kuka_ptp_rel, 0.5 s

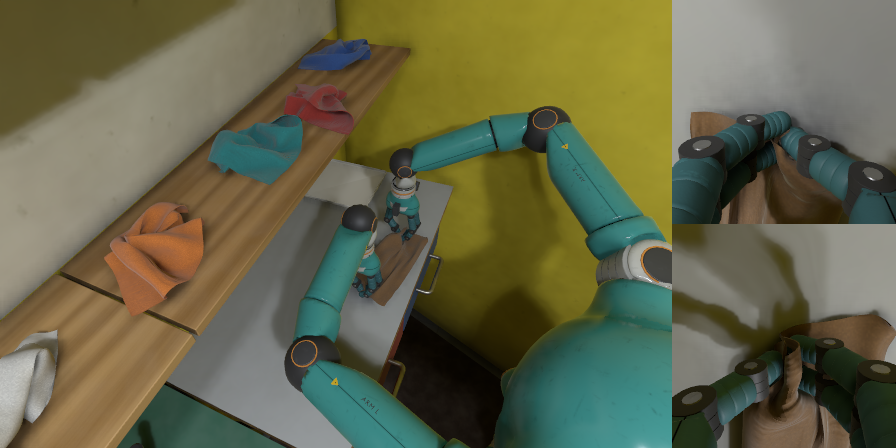R joints 133 63 -117 84 116 -67 -154, 586 -240 838, -1 1 -100, -98 -21 1, 1, tips 0 -8 146, 12 10 147, -12 11 148. L joints 108 28 -63 76 -99 98 82, 542 -30 838, 0 0 -100, 98 21 0, 0, tips 0 7 146, 12 -4 148, -12 -8 147. Torso joints 372. Base. Camera 146 392 1659, 52 -47 -71, -72 -69 -7

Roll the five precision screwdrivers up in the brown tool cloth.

R: GRIP(0.0)
L: PTP_REL {A1 0.07, A2 -0.04, A3 0.02, A4 -0.05, A5 0.03, A6 0.03, A7 0.01}
L: GRIP(79.7)
L: SET_thumb({thumb_x 0.0, thumb_y 40.9, thumb_z -0.4})
L: SET_index({index_x 0.0, index_y -41.5, index_z -1.1})
L: SET_middle({middle_x 0.0, middle_y -35.0, middle_z 0.3})
